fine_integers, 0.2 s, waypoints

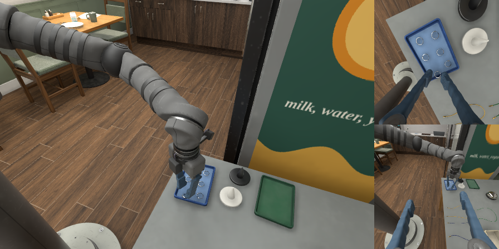R 357 -226 302, 31 82 -49, 95 -25 19, 124. L 600 44 43, 1 0 -100, 64 -77 0, 24. Camera 606 -306 578, -1 77 -64, 100 3 2
35737,-22607,30217,-17806,-15461,-12217,12400,60040,4386,4291,29508,10747,87,2400

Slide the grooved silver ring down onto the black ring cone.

35738,-22604,30217,-17806,-15462,-12216,12400,60093,4779,4191,26492,16886,89,2400
